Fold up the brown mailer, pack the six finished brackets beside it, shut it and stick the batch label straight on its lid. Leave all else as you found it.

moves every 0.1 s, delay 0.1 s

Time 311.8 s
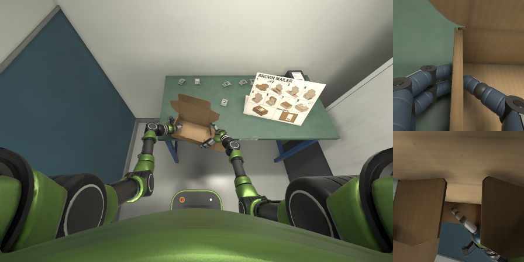C562 R517719361423552538466517408126t500407634i512591635m488591635e555655246 L467719386529560574593502462009t500511641i512485645m488486645e442652271 E500562

hold
Li500501500
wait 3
Lt500511502i500490501m500489501
Lt500518503i500485501m500484501
Lt500517503i500486501m500486501
Lt500510502i500493501m500493501
hold
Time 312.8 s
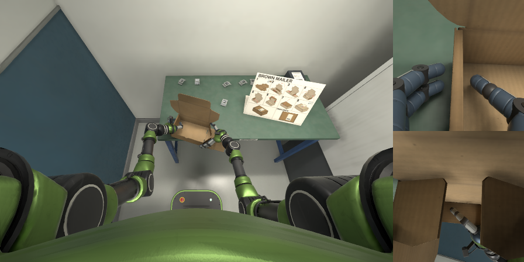C562 R517719361423552538466517408126t500407634i512591635m488591635e555655246 L467719386529560574593502462036t500526644i512473646m488473646e442652272 E500562

Lt500501501
Lt500501501
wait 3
Rt500492494i500509495m500509495
Rt500491493i500510494m500510494
hold
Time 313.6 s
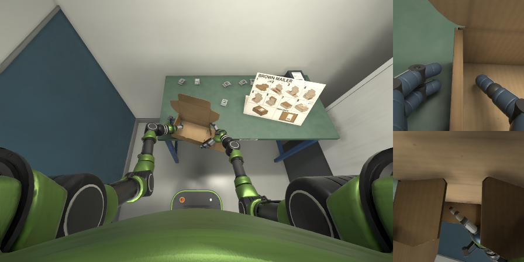C562 R517719361423552538466517408126t500403632i512595633m488596633e555655246 L467719386529560574593502462042t500530646i512471647m488471646e442652272 E500562

hold
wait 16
R509498496 Lt500495500i500505500m500505500
R517497493 L499499499
R524496490 Lt500495500i500505500
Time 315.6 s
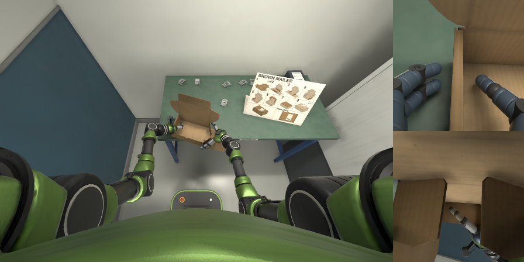C562 R517719361423552538466517408126t500400629i512599631m488601630e555655246 L467719386529560574593502462041t500529646i512472647m488472646e442652272 E500562

R525496490 Lt500495500i500505500m500505500
R526496490 Lt500495500i500505500m500505500
R524496491 Lt500495500i500505500
R517497493 Lt500495500i500505500m500505500
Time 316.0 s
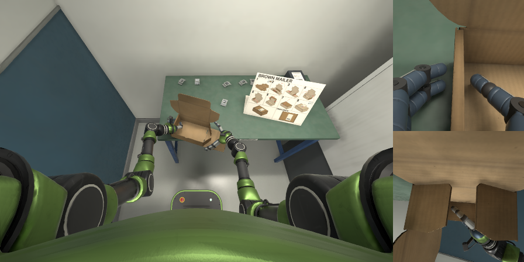C562 R525718358423552538466517408126t500400629i512599631m488601630e555655242 L467719386529560574593502462028t500523646i512478647m488478646e442652272 E500562

Lt500495500i500505500m500504500
Lt500495500i500505500m500505500
Lt500495500i500505500m500505500
R500499499 Lt500495500i500505500m500505500
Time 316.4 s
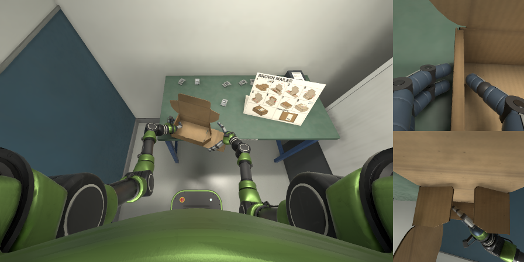C562 R530717356423552538466517408126t500400629i512599631m488601630e554655241 L467719386529560574593502462015t500516646i512484647m488484646e442652272 E500562

Lt500495500i500505500m500505500
Lt500495500i500501500m500505500
Lt500499500m500505500
Lt500494497i500506498m500504498
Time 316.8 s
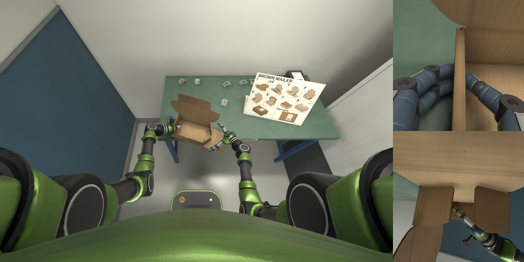C562 R530717356423552538466517408126t500400629i512599631m488601630e554655241 L467719386529560574593502462008t500512646i512487647m488488647e442652272 E500562

Lt500483491i500516493m500513494
Lt500473484i500523489m500521489
Lt500472482i500524488m500522488
Rt500499500i500501500m500499501
Rt500506505i500495505m500493506 Lt500473483
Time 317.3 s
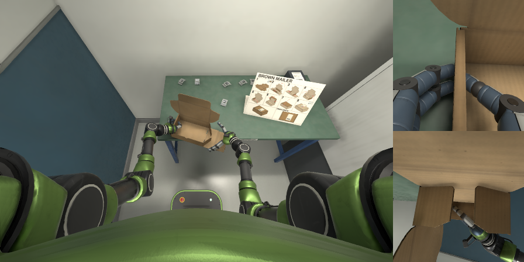C562 R530717356423552538466517408126t500400629i512599631m488601630e554655241 L467719386529560574593502462003t500510644i512489646m488490646e442652271 E500562

Rt500516512i500484511m500483512 Lt500473484
Rt500523515i500477515m500477515
Rt500520512i500479512m500479512
hold
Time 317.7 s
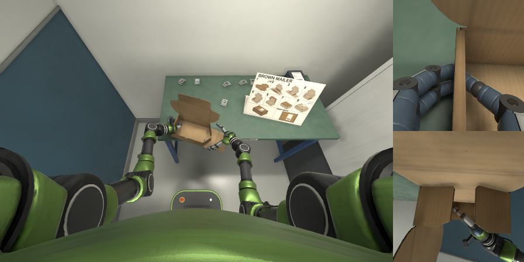C562 R530717356423552538466517408126t500412639i512587640m488587640e554655241 L467719386529560574593502463003t500509644i512489646m488490646e442652271 E500562

hold
hold
hold
R503499502499497500500t500503501i500497501m500497501 L500499496500498500500
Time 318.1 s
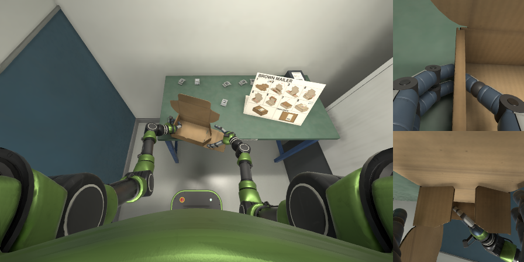C562 R530717356423552538466517408126t500425645i512574647m488574646e554655241 L467719386529560574593502462003t500509644i512489646m488490646e442652271 E500562

R507499504498495500500t500512504i500491503m500491503 L501499494500496500500
R510499506497493501500t500505500i500495500m500495500 L502500491500494500500
R510499506497493501500t500504499i500493499m500493499 L503499491500493500500
R510500506496493501500i500500498m500499498 L503499490500493499500
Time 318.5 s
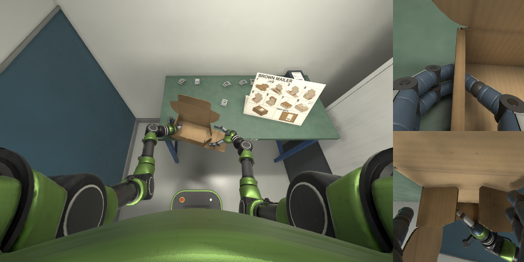C562 R532717357421552532471514405118t500432647i512567648m488567648e555655245 L467719384525561575594502467003t500509644i512489646m488490646e443652269 E500562

R509499506496493500500t500505499i500496499m500498499 L502499490501493499500
R509499506496492500500t500504500i500496500m500496500 L502499489501493500500
R509499506497492500500t500508500i500492500m500495500 L502499490501493500500
R509499507497492500500t500504500i500496500m500495500 L503499489500493500500
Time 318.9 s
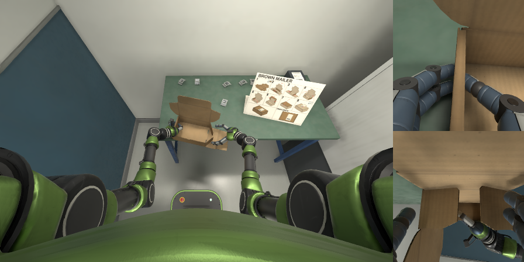C562 R535717360418553523479510403110t500436646i512563647m488563647e557655252 L467719381519560577597502475003t500509644i512489646m488490646e444654262 E500562

R509499507496493500500t500507500i500493500m500492500 L503499490501493500500
R508499507496493500500t500504500i500496500m500495500 L503500489500493500500
R508499507496493500500t500507500i500492500m500492500 L503499490500493500500
R508499507496493500500t500504500i500496500m500495500 L503499490500493499500
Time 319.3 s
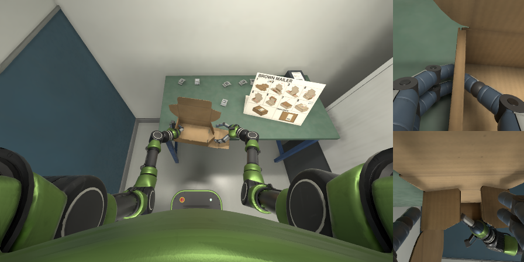C562 R538717362416553513488505401096t500443646i512556647m488556647e559654260 L468719378513561579599502483003t500509644i512489646m488489646e444654256 E500562

R508499507496492500500t500504500i500496500m500495500 L503499490501493499500
R508499507497492500500t500504500i500496500m500495500 L503499489501493500500
R507499507497493500500t500504500i500496500 L503499490501493500500
R505499505t500501500i500499500m500499500
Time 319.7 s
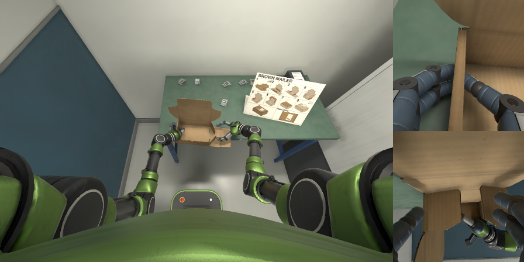C562 R540717364415553504497501400085t500448646i512551647m488550647e562652269 L469719375506560580600502491003t500509644i512489646m488489646e445655251 E500562

Rt500509500i500493500m500493500 L501499496
Rt500502500i500498500m500499500 L500500498500499500500t500474485m500523488
Rt500507500i500494500m500494500
Rt500498500i500501500m500502500
